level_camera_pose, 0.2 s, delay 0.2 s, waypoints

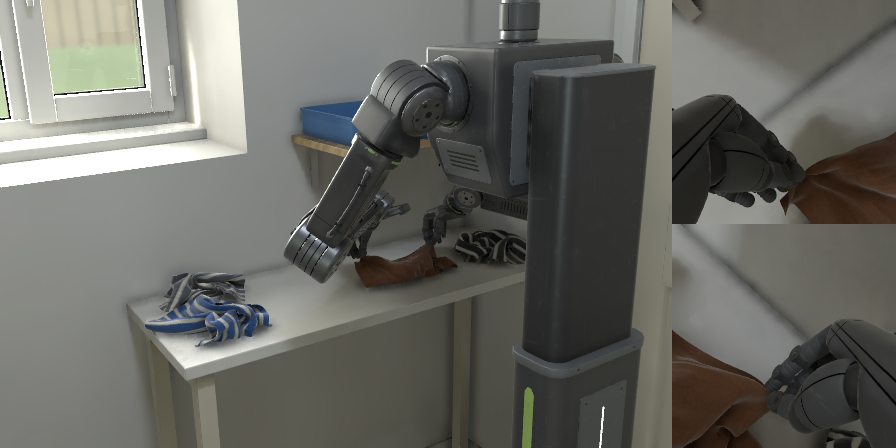R 220 555 1684, -8 99 14, -49 -16 85, 0, tips 13 39 102, 19 47 105, 3 46 105, -10 42 102, -23 43 92. L 45 542 1587, 7 97 21, 47 16 -87, 0, tips 9 -41 104, 17 -39 104, 1 -41 107, -11 -39 102, -24 -40 92. Base. Camera 1420, -1 29 96, 100 3 0
R555639671492599514451484585000t500500500i500500500m500500500r500500500l500500500 L511636647507597521547516413000t500500500i500500500m500500500r500500500l500500500 B500500500

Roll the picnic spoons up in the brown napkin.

R553643674493599512450486586000t502513494i498490496m500497498r500501500l500501500 L509641650507597521547516413000t506480491i499511495m503509495r500499500l500499500
